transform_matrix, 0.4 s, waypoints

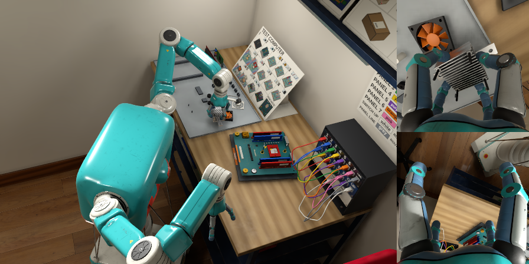R 367 -176 242, 0 -1 -100, -24 97 -1, 126, tips 0 -73 123, 72 0 123, 0 72 123, -72 0 123. L 270 479 69, 0 0 -100, 67 -75 0, 56, tips 0 34 123, 35 0 123, 0 -35 123, -35 0 123. Base. Camera 418 -807 1326, -12 67 -73, 97 24 5
right matrix: -0.971 -0.238 0.001 0.367 -0.238 0.971 -0.006 -0.176 0.000 -0.006 -1.000 0.242; gripper: 0.126; thumb: 0.000 -0.073 0.123; index: 0.072 0.000 0.123; middle: 0.000 0.072 0.123; ring: -0.072 0.000 0.123
left matrix: 0.745 0.667 0.002 0.270 0.667 -0.745 0.004 0.479 0.004 -0.002 -1.000 0.069; gripper: 0.056; thumb: 0.000 0.034 0.123; index: 0.035 0.000 0.123; middle: 0.000 -0.035 0.123; ring: -0.035 0.000 0.123
base: 0.000 0.000 0.000

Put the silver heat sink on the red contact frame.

right matrix: -0.973 -0.229 0.001 0.367 -0.229 0.973 -0.007 -0.177 0.001 -0.007 -1.000 0.242
left matrix: 0.745 0.667 0.001 0.277 0.667 -0.745 0.004 0.475 0.004 -0.002 -1.000 0.086; gripper: 0.041; thumb: 0.000 0.012 0.114; index: 0.004 0.000 0.110; middle: 0.000 -0.004 0.110; ring: -0.004 0.000 0.109
base: -0.002 0.000 0.000
